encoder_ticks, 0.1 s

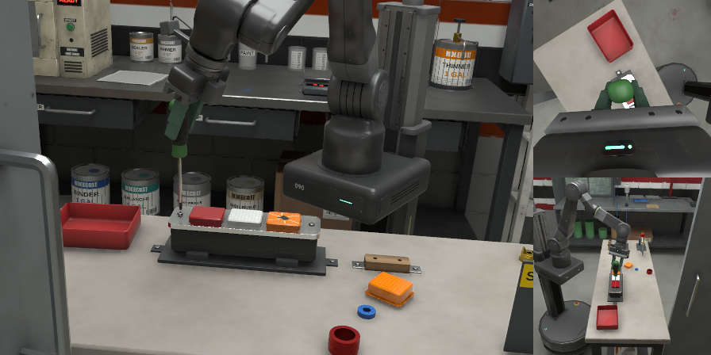R joints -11 34 79 -25 70 101, 596 -41 239, 4 -39 -92, -99 -16 2, 32. Torso joints 527. Base. Camera 1318 695 546, -75 -56 -36, -62 79 5
1918,2440,2947,1768,2849,3197,32,527,0,0,2048

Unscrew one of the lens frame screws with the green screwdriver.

1934,2496,2843,1827,2996,3446,0,527,0,0,2048
